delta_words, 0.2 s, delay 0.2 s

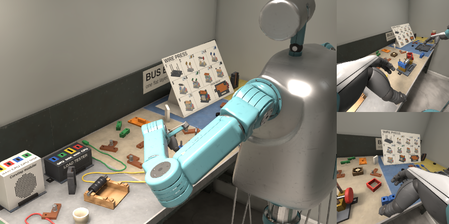R 300 884 1701, -55 83 -9, -16 0 99, 76, tips 15 1 124, 24 92 125, 7 93 126. L 41 811 1343, 52 83 22, 38 1 -92, 72, tips 15 -3 124, 24 -90 125, 7 -90 125. Base. Camera 1002, 1 44 90, 100 -1 0

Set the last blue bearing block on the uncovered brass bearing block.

R right 3 down 16 away 1 cw 17 tipright 1 close 1t500500500i500501500m500500500 L left 1 near 7 cw 1 tipright 1 open 1t500500500i500500500m500500500 B500500500
